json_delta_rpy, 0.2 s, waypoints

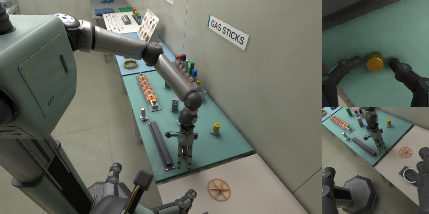R 422 -275 462, 25 78 -58, 91 -39 -13, 126, tips 0 -75 145, 23 74 147, 0 74 147, -23 74 147. L 546 115 19, 0 -5 -100, 7 100 -5, 43, tips 0 31 144, 23 -102 129, 0 -29 147, -23 -103 129. Base. Camera 450 -425 798, -3 75 -67, 100 4 0

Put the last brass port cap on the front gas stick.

{"right": {"position": {"x": 0.1, "y": 0.4, "z": 0.0}}, "left": {"position": {"x": -0.4, "y": 0.5, "z": 0.2}, "rotation": {"roll": -0.1, "pitch": -0.1, "yaw": 0.0}, "grip": 0.32, "thumb": {"thumb_x": 0.0, "thumb_y": -1.0, "thumb_z": 0.0}, "index": {"index_x": 0.0, "index_y": -0.1, "index_z": -0.1}, "middle": {"middle_x": 0.0, "middle_y": 2.0, "middle_z": 0.0}, "ring": {"ring_x": 0.0, "ring_y": -0.3, "ring_z": -0.3}}}
